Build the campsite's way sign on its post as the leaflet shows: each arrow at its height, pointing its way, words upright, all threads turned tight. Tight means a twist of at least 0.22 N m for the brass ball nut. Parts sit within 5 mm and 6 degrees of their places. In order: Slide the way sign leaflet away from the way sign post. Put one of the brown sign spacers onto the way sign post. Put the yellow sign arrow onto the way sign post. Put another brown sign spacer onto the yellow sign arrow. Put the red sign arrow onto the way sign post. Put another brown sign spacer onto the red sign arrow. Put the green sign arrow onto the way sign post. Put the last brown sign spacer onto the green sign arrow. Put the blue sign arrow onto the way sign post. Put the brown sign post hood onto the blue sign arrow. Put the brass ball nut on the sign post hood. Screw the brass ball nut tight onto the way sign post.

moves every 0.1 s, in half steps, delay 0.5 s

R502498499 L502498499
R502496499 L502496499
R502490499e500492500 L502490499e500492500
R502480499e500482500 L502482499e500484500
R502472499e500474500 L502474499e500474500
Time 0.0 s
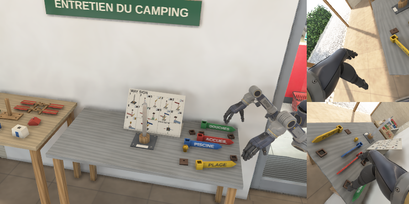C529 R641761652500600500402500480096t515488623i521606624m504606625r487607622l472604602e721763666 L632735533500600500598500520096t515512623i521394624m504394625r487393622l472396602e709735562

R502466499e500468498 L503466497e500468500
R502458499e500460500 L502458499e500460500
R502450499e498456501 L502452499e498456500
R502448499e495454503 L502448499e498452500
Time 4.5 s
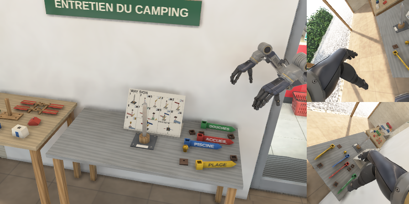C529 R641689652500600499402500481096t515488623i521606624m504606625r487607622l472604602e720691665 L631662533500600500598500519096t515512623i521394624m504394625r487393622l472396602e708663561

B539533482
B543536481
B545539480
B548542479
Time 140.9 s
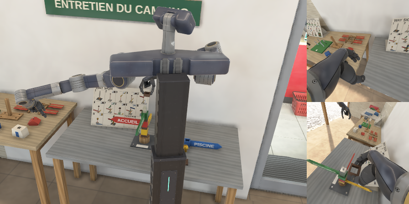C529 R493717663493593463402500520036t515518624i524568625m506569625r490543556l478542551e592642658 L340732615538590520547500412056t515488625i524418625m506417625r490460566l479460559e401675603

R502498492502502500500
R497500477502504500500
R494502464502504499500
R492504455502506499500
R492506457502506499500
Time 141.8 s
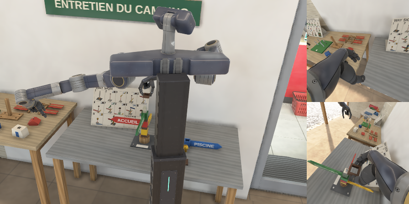C529 R492718658492593465402500522036t515518624i524568625m506569625r490543556l478542551e592640657 L340732615538590520547500412056t515488625i524418625m506417625r490460566l479460559e401675603

R504526499
R502524499
R500522498
R503524497
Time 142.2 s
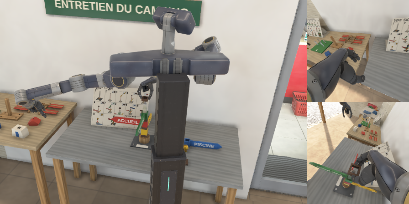C529 R490720652492594466403500525036t515518624i524568625m506569625r490543556l478542551e588635658 L340732614538590520547500412056t515488625i524418625m506417625r490460566l479460559e401675603

R503526497
R502530499t502513498
R502536499
R502540499e486528505
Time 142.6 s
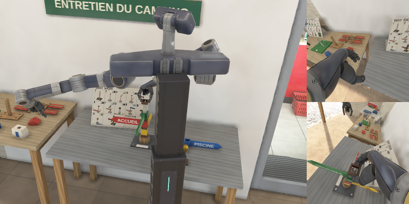C529 R491726652492594466403500525036t515518624i524568625m506569625r490543556l478542551e588639659 L340732615538590520547500412056t515488625i524418625m506417625r490460566l479460559e401675603

R502542499e491528504
R502538499
R503526497
R503512497
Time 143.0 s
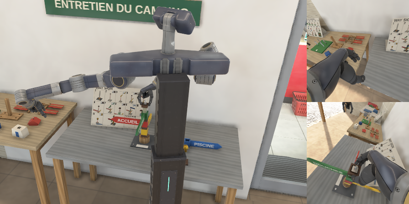C529 R491732652492594466403500525036t515518624i524568625m506569625r490543556l478542551e587644659 L340732615538590520547500412056t515488625i524418625m506417625r490460566l479460559e401675603

hold
hold
hold
Re507518498
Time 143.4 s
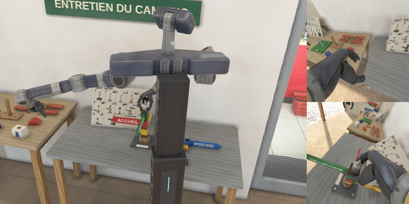C529 R491741652492594466403501525036t515518624i524568625m506569625r490543556l478542551e585650660 L340732615538590520547500412056t515488625i524418625m506417625r490460566l479460559e401675603

Re518534494
Re523544491
Re521552489
Re522558485
Re523562481
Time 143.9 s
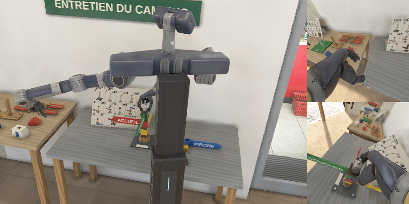C529 R491742652492594466403500525035t515518624i524568625m506569625r490543556l478542551e585651660 L340732615538590520547500412056t515488625i524418625m506417625r490460566l479460559e401675603

Re518566478
Re517568473
Re511570470
Re506572466
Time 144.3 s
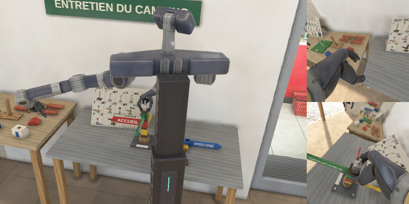C529 R491742652492594466403500524036t515518624i524568625m506569625r490543556l478542551e590660658 L340732615538590520547500412056t515488625i524418625m506417625r490460566l479460559e401675603

Re501572463
Re495570462
Re489568460
R502498499e484566457
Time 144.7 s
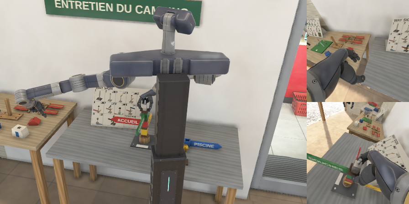C529 R491742652492594466403501524036t515518624i524568625m506569625r490543556l478542551e595673653 L340731615538590520547500412056t515488625i524418625m506417625r490460566l479460559e401675603

Re478564456
Re474558455
Re469554456
Re465548457
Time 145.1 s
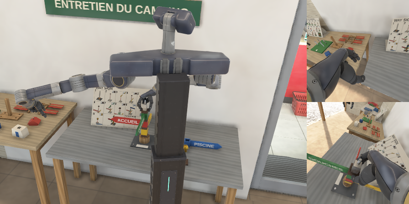C529 R491742652492594466403500525036t515518624i524568625m506569625r490543556l478542551e596689645 L340732615538590520547500412056t515488625i524418625m506417625r490460566l479460559e401675603

Re463544458
Re460538460
Re460534462
Re459528464
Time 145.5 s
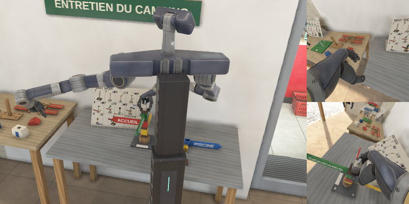C529 R491742652492594466403500524036t515518624i524568625m506569625r490543556l478542551e592703635 L340732615538590520547500412056t515488625i524418625m506417625r490460566l479460559e401675603

Re460524468
Re462520470
R502500499t501509499i499495499m500496499e465516475
R502502499t500503500i500498500m500499500e479508487
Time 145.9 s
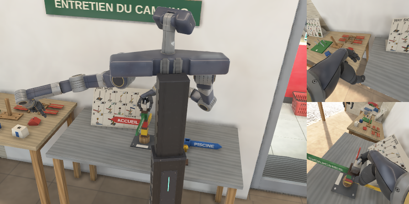C529 R491742652492594466403500524036t515518624i524568625m506569625r490543556l478542551e585713625 L340732615538590520547500412056t515488625i524418625m506417625r490460566l479460559e401675603

Rt500499500i500501500m500501500
R502500499t500498500i500502500m500503500
R502498499t500497500i500504500m500504500
R502496499t500496500i500505500m500505500
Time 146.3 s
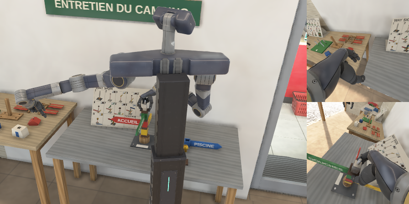C529 R491742652492594466403500524036t515518624i524568625m506569625r490543556l478542551e576719617 L340732615538590520547500412056t515488625i524418625m506417625r490460566l479460559e401675603

R502492500t500489500i500515500m500513500r500499502l500499501
R504478507504502499500t500493500i500513500r500498506l501498505
R508460518508502500500r500498504l500498504
R509440531515500499500r500497504l501498506
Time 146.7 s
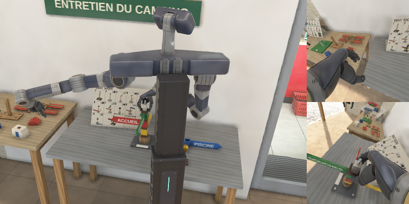C529 R491742652492594466403500524039t515517625i524570626m506571625r490543556l478542551e574720615 L340732615538590520547500412056t515488625i524418625m506417625r490460566l479460559e401675603

R513430538519500498500r500499505
R528440539524504493500l501500504
R541466535526508488500l500500502
R553512521525512483500r500500502
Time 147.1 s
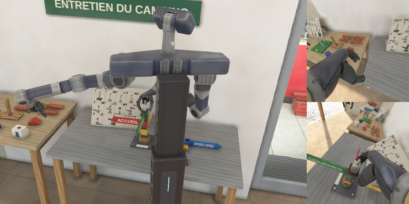C529 R491740653492594467403501525059t515508625i524583626m507582625r490542558l478541552e574719616 L340732615538590520547500412056t515488625i524418625m506417625r490460566l479460559e401675603

R560552508524516479500r500500501
R565572505522518478500
R567576506517520479500
R568578510512526482500
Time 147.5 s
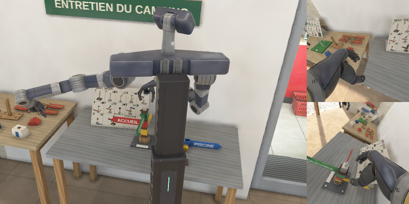C529 R494727661494598481403499526063t515508625i524586626m507585625r490540564l479539558e574716624 L340732615538590520547500412056t515488625i524418625m506417625r490460566l479460559e401675603

R567576514509530488500
R562572517503532495500
R557566518500536500500
R551556518499536506500
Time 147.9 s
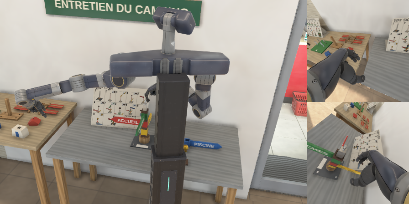C529 R507736666507600498408507538063t515508625i524586626m506585625r490540566l478539559e578720614 L340732615538590520547500412056t515488625i524418625m506417625r490460566l479460559e401675603

R545548517497534512500
R541544516497534514500
R539542516497534514500
R539540516498534516500
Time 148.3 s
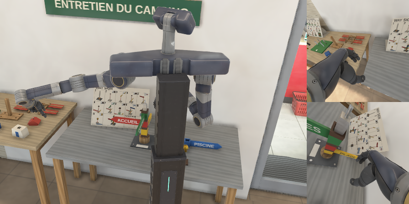C529 R521752669516599501419512557063t515508625i524586626m506585625r490540566l478539559e576725596 L340732615538590520547500412056t515488625i524418625m506417625r490460566l479460559e401675603

R539542516500534516500
R539540516501534515500
R536536513501530513500
R530530511502524511500
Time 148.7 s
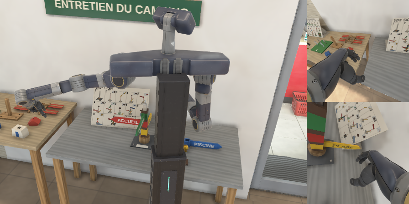C529 R530764673508600495436509576063t515508625i524586626m506585625r490540566l478539559e573726587 L340732615538590520547500412056t515488625i524418625m506417625r490460566l479460559e401675603

R523524508502520509500
R518516504502514507500
R512510503501508504500
hold
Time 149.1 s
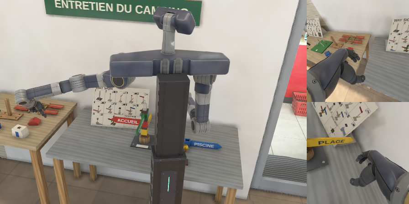C529 R538773677495600494457504590063t515508625i524586626m506585625r490540566l478539559e570726582 L340732615538590520547500412056t515488625i524418625m506417625r490460566l479460559e401675603

hold
hold
B499500496
B495502484
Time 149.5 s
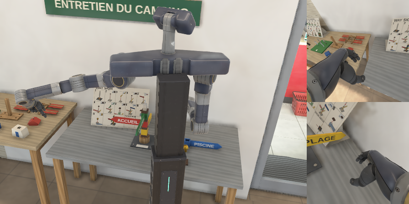C529 R542778679487599496471500596063t515508625i524586626m506585625r490540566l478539559e569725580 L340732615538590520547500412056t515488625i524418625m506417625r490460566l479460559e401675603

B490504468
B485505454
B482506443
B479507435
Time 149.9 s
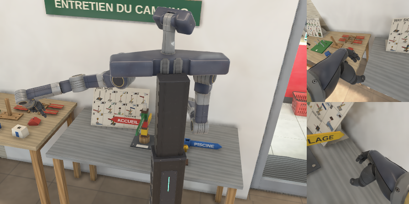C529 R543779680487599496473500596063t515508625i524586626m506585625r490540566l478539559e569725580 L340732615538590520547500412056t515488625i524418625m506417625r490460566l479460559e401675603

B478508430
B478508430
B480508434
B482507442
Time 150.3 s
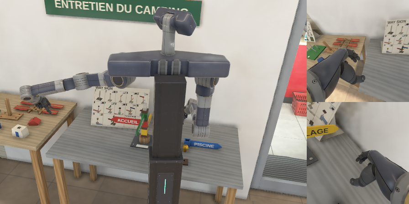C529 R555779672486599497483500599063t515508625i524586626m506585625r490540566l478539559e570725572 L346732629540590516537500407056t515488625i524418625m506417625r490460566l479460559e405675609

B485506452
R502500499 B489504466
B495502481
hold
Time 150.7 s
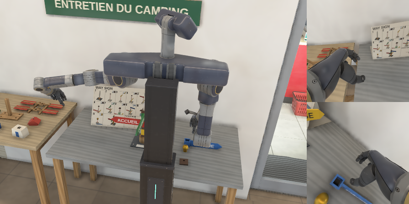C529 R575779652486599500504500600063t515508625i524586626m506585625r490540566l478539559e569725552 L362731654542590507517500402056t515488625i524418625m506417625r490460566l479460559e415675622

hold
hold
L501498496502500500500
hold
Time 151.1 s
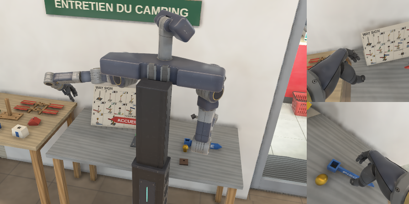C529 R585779638486599502517500599063t515508625i524586626m506585625r490540566l478539559e565725538 L373732667543590501504500400056t515488625i524418625m506417625r490460566l479460559e423675630

hold
hold
hold
hold
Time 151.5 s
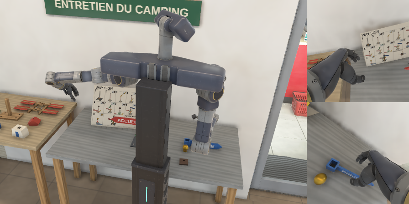C529 R585779638486599502517500599063t515508625i524586626m506585625r490540566l478539559e565725537 L374732668543590501504500400056t515488625i524418625m506417625r490460566l479460559e424675631

R498516500t500505500i500496500m500495500
R496534501
R493554502500498500500i500496500m500495500
R491564504t500504500i500495500m500495500
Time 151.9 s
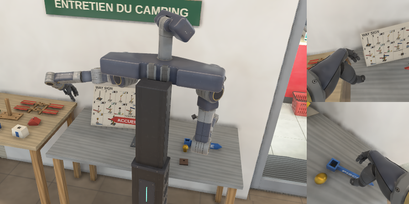C529 R585779638486599502517500599063t515508625i524586626m506585625r490540566l478539559e565725537 L374732668542591502504500400056t515488625i524418625m506417625r490460566l479460559e424676631

R491560502t500504500i500495500m500495500
R494546499t500504500i500495500m500495500
R497530497t500504500i500494500m500495500
R499516498t500504500i500494500m500495500
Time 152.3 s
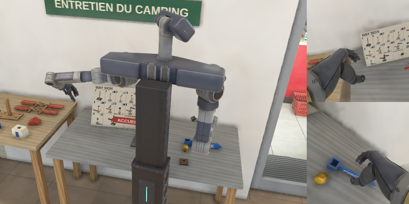C529 R584784639486599502517500599055t515512625i524582626m506581625r490540566l478539559e565725538 L374732668542591502504500400056t515488625i524418625m506417625r490460566l479460559e424676631

R500506498t500504500i500494500m500495500
Rt500504500i500493500m500495500
Rt500505500i500494500m500495500
Rt500505500i500493500m500495500
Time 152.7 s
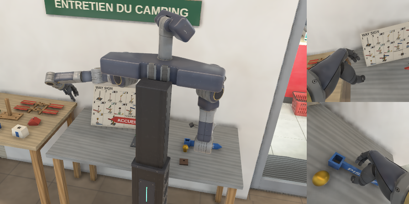C529 R583796639486599502516501599045t515516625i524577626m506575625r490540566l478539559e568726539 L374732668542591502504500400056t515488625i524418625m506417625r490460566l479460559e424676631

Rt499505500i500493500m500495500
Rt499505500i500493500m500495500
Rt500505500i500493500m500495500
Rt500506500i500493500m500495500
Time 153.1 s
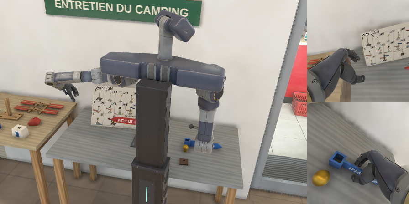C529 R582798639486599502516500599034t515520625i524569626m506569625r490540566l478539559e569726540 L374732668542591502504500400056t515488625i524418625m506417625r490460566l479460559e424676631

Rt500506500i500493500m500495500
Rt500506500i499493499m500495500
Rt500506500i499499499m500495500
Rt500506500m500495500
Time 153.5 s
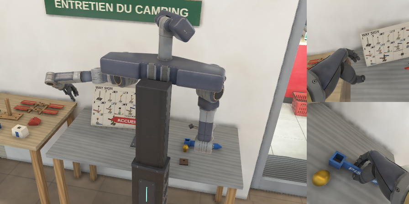C529 R582798639486599502516500599021t515526625i524560626m506563625r490540566l478539559e569726540 L374732668542591502504500400056t515488625i524418625m506417625r490460566l479460559e424676631

Rt500501500m500495500
Rt500505498i499495499m500498499
R500500498t501511496i499492498m499496497r500501498l501501498
Rt502518494i498490497m499494495r500500497
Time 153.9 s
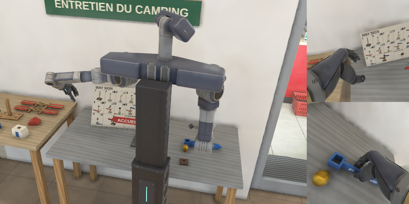C529 R582798639486599502516500599008t515533625i524553626m506557625r490540566l478539559e569726540 L374732668542591502504500400056t515488625i524418625m506417625r490460566l479460559e424676631

Rm499493496l501501497
Rr500500497
R500496498r500500497l500500498
R500486498r500500497l500500498
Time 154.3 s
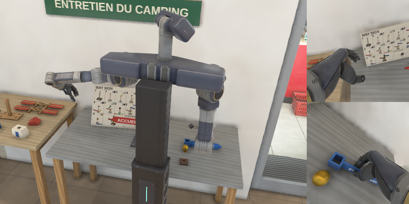C529 R582798639486599502516500599005t515534625i523554626m507554626r490540566l478539559e569726540 L374732668542591502504500400056t515488625i524418625m506417625r490460566l479460559e424676631

R502470499r500500497l500500498
R503450497
R500430498i498491496r500501497l500501498
R494410499
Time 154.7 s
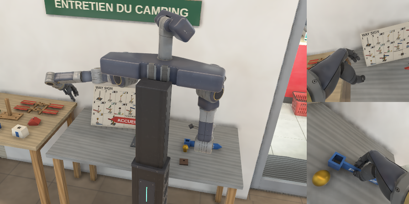C529 R582798639486599502516500599003t515535625i523553626m506554625r490540562l479540556e569726540 L374732668542591502504500400056t515488625i524418625m506417625r490460566l479460559e424676631

R485400501
R468404507498500501500r499501498l500501498
R452410511496500501500
R441414515494500501500
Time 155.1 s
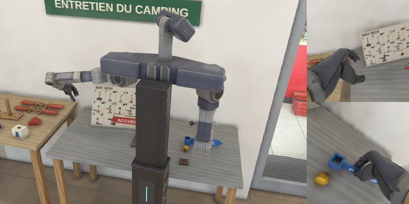C529 R582790639486599502516500599003t515535625i523553626m506554625r490540559l479540554e567726539 L374732668542591502504500400056t515488625i524418625m506417625r490460566l479460559e424676631

R435418515493500502500r500502499
R432422517493500502500
R430422516493502502500
R431422514e555488573
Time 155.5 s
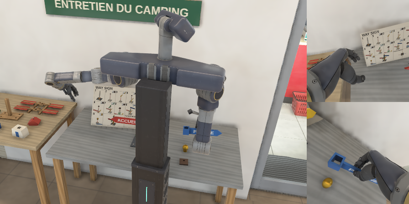C529 R577769640486599501516501599003t515535625i523553625m506554625r490541557l478541552e566725537 L374732668542591502504500400056t515488625i524418625m506417625r490460566l479460559e424676631

R429424514498500501500e546480581
R429426514498500501500
R425424513498500501500
R423428510
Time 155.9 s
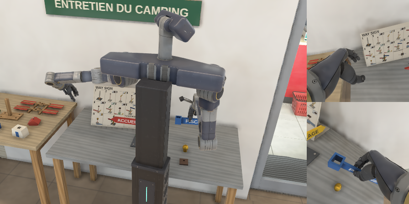C529 R562752644485599496517506598003t515535625i523553625m506554625r490543556l478542551e574725544 L374732668542591502504500400056t515488625i524418625m506417625r490460566l479460559e424676631

R422430510502502500500 L501498496
R420432510504502501500
R418436507506500499500
R421442506508500500500
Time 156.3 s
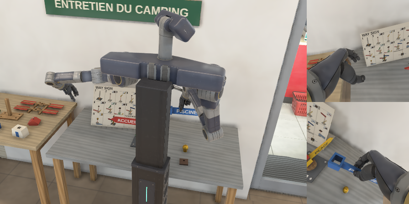C529 R547735647485599494518508598003t515535625i523553625m506554625r490543556l478542551e583722561 L374732668542591502504500400056t515488625i524418625m506417625r490460566l479460559e424675631

R425448505508500500500
R435460505506500499500
R450474502506502499500e471472534
R471492501
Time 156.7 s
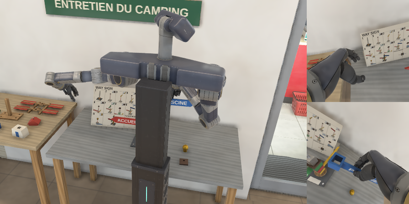C529 R529721650485599496519507598003t515535625i523553625m506554625r490543556l478542551e581714581 L374732668542591502504500400056t515488625i524418625m506417625r490460566l479460559e424676631

R488506499
hold
hold
R501498496
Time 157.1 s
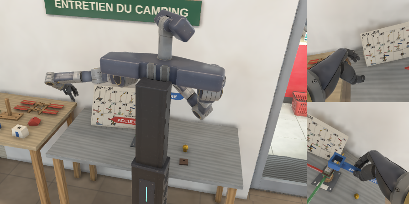C529 R513711652486599501519501598003t515535625i523553625m506554625r490543556l478542551e572706593 L374732668542591502504500400056t515488625i524418625m506417625r490460566l479460559e424676631

hold
hold
R501498496500500498500
hold
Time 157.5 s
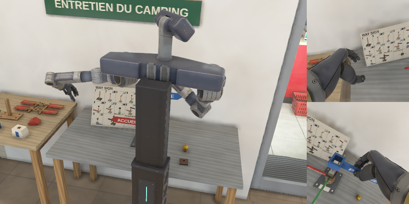C529 R510712652486599502520500598003t515535625i523553625m506554625r490543556l478542551e571705595 L374732668542591502504500400056t515488625i524418625m506417625r490460566l479460559e424676631

hold
hold
hold
hold
R499500485500502500500
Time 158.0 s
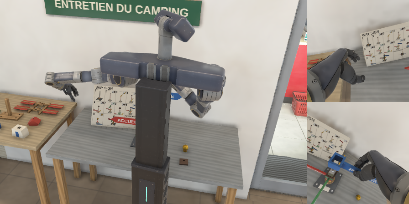C529 R510712652487599503520500598003t515535625i523553625m506554625r490543556l478542551e570705595 L374732668542591502504500400056t515488625i524418625m506417625r490460566l479460559e424676631

R496506474500504500500
R496512474500506500500
R497518479
R499522485500502500500
R501524494i498490496m500494497
